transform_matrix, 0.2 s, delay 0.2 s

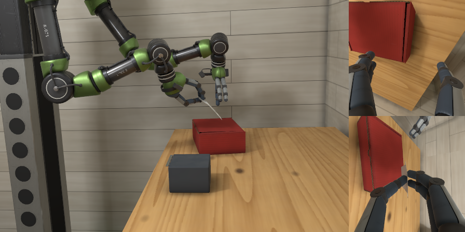R 552 -59 982, 70 51 -50, 53 11 84, 0, tips 0 -6 145, 12 8 146, -12 7 147. L 623 189 931, 5 -27 -96, -17 95 -28, 126, tips 0 75 145, 12 -74 147, -12 -74 146. Base. Camera 647 -1417 1187, -13 97 -19, 99 13 -4
right matrix: -0.489 0.525 0.696 0.552 0.851 0.112 0.513 -0.059 0.191 0.844 -0.502 0.982; gripper: 0.000; thumb: 0.000 -0.006 0.145; index: 0.012 0.008 0.146; middle: -0.012 0.007 0.147
left matrix: -0.985 -0.166 0.048 0.623 -0.172 0.947 -0.271 0.189 0.000 -0.275 -0.961 0.931; gripper: 0.126; thumb: 0.000 0.075 0.145; index: 0.012 -0.074 0.147; middle: -0.012 -0.074 0.146
base: 0.000 0.000 0.000

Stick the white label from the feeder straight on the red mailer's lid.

right matrix: -0.504 0.536 0.677 0.576 0.834 0.098 0.543 0.011 0.225 0.839 -0.496 0.983; thumb: 0.000 -0.002 0.143; index: 0.012 0.005 0.145; middle: -0.012 0.003 0.145
left matrix: -0.985 -0.167 0.048 0.624 -0.173 0.947 -0.272 0.189 0.000 -0.276 -0.961 0.931
